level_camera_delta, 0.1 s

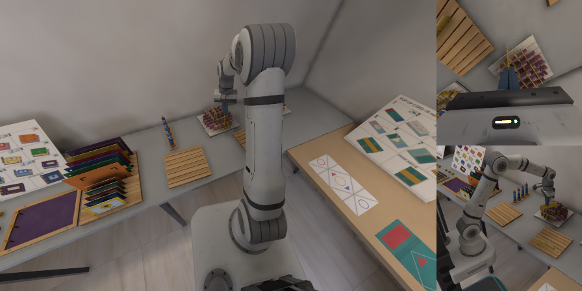R 37 519 633, 0 100 0, -100 0 8, 1. Camera 1482, 0 79 61, 100 0 0

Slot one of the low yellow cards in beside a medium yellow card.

R469492512500480500499
